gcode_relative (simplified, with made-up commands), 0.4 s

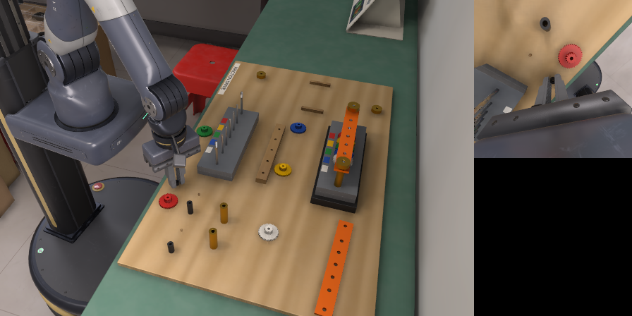R 393 -115 827, 0 0 -100, -51 -86 0, 11. Base. Camera 773 -647 1521, -29 66 -70, 92 40 0

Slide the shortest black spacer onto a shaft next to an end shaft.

G91 G1 X2.2 Y9.0 Z32.1 A0.0 B0.1 C-0.2 S0.0
